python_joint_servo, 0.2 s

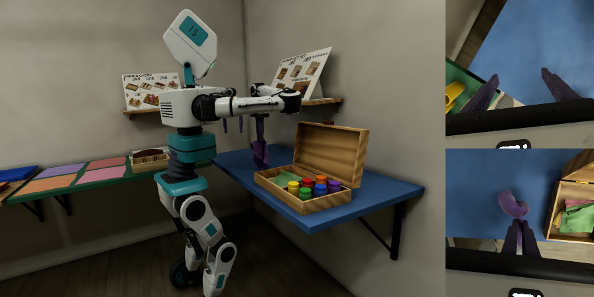R joints 89 41 -77 118 -84 102 -88, 376 -146 983, 0 0 -100, -24 -97 0, 10. L joints 116 46 -113 106 -73 82 -89, 446 219 977, 0 0 -100, 60 -80 0, 100. Torso joints 355. Base. Camera -398 -1081 1234, 49 84 -23, 85 -51 -8
right.servo_j([1.559, 0.710, -1.342, 2.068, -1.471, 1.773, -1.534])
right.gripper.move(0.010)
left.servo_j([2.031, 0.803, -1.979, 1.843, -1.283, 1.426, -1.547])
left.gripper.move(0.100)
torso.move(0.355)
base.move(0.000, 0.000, 0.000)

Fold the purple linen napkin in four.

right.servo_j([1.544, 0.809, -1.328, 2.113, -1.465, 1.777, -1.599])
right.gripper.move(0.005)
left.servo_j([2.031, 0.803, -1.980, 1.843, -1.283, 1.427, -1.546])
